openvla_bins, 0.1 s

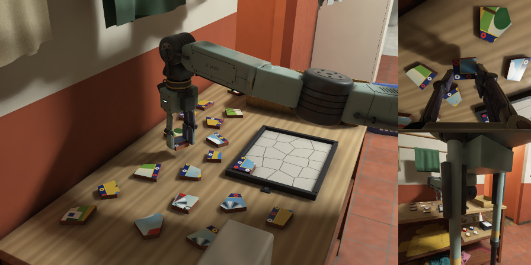R -51 17 1049, -1 88 47, 79 -28 55, 45. Base. Camera 560, 0 -88 -47

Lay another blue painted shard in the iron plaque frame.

141 124 132 128 159 144 87 128 128 128
